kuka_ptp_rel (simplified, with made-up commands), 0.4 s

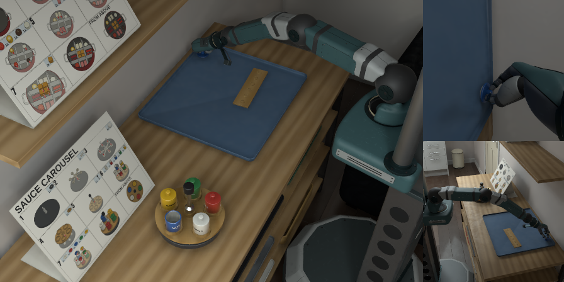R joints 8 82 46 0 -54, 861 -124 28, 35 -54 -77, 84 54 0, 2, tips 15 35 124, 16 61 125, 7 44 69. Torso joints 666. Base. Camera -294 1330 1473, 42 -55 -73, -79 -61 0

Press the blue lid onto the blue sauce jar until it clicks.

PTP_REL {A1 -1.35, A2 -7.31, A3 10.89, A4 -3.60, A5 -0.30}
GRIP(0.0)
SET_middle({middle_x 0.0, middle_y 0.1, middle_z -1.6})
